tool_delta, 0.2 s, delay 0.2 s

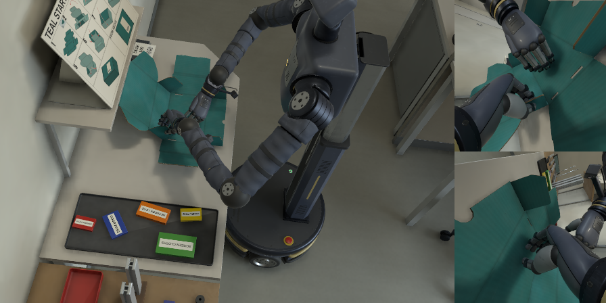R 2 1511 1124, -53 85 4, -9 -1 -100, 19, tips 15 29 124, 21 62 125, 4 64 126, -12 65 121, -28 67 109. L -80 1461 1038, -51 86 5, -9 0 -100, 0, tips 13 -38 124, 22 -51 125, 4 -51 124, -12 -51 121, -28 -49 110. Base. Camera 1531, 8 83 55, 99 -10 0

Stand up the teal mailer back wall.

R502497508502501499505t500500500i502510502r500500500l500500500 L534500515500504500501t507481492i499510496m500505497r500502499l501501499 B500500500
